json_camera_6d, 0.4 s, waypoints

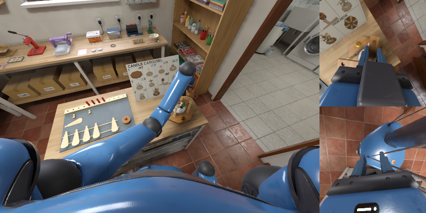R 217 484 639, -2 82 57, -80 33 -50, 40. L 174 -133 713, 20 17 97, 91 34 -25, 25. Base. Camera 1498, 0 -58 -82
{"right": {"position": [0.217, 0.484, 0.639], "rotation": [0.598, 0.465, -0.652, -0.801, 0.330, -0.499], "gripper": 0.040}, "left": {"position": [0.174, -0.133, 0.713], "rotation": [0.371, -0.925, 0.086, 0.907, 0.341, -0.246], "gripper": 0.025}, "base": [0.000, 0.000, 0.000]}

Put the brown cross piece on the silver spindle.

{"right": {"position": [0.217, 0.484, 0.638], "rotation": [0.591, 0.468, -0.657, -0.807, 0.328, -0.492], "gripper": 0.040}, "left": {"position": [0.165, -0.116, 0.734], "rotation": [0.371, -0.925, 0.085, 0.907, 0.341, -0.246], "gripper": 0.000}, "base": [0.000, 0.000, 0.000]}
